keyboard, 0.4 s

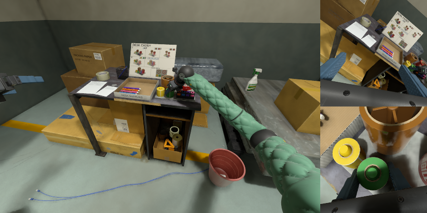R 70 439 792, -37 80 46, 78 0 63, 55. L -459 198 394, 8 38 92, 94 -33 5, 110. Base. Camera 486, 0 58 81, 100 0 0

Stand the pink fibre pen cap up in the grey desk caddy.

R> r11 z10
